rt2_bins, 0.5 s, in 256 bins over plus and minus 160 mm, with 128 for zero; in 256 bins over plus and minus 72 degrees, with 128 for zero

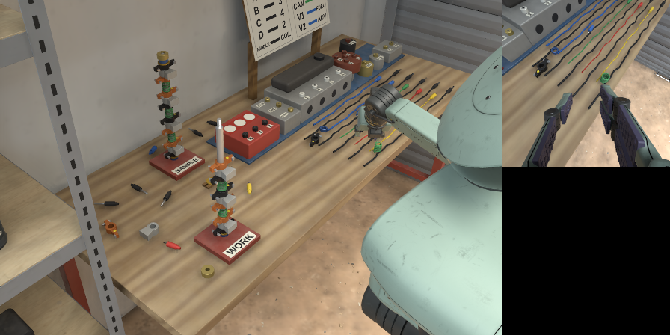R 742 -537 858, 45 -45 -77, -69 -73 2, 42. Base. Camera -7 503 1674, 62 -50 -61, -63 -78 0

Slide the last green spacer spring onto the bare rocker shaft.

0 149 50 91 129 127 115 165 128 128 128
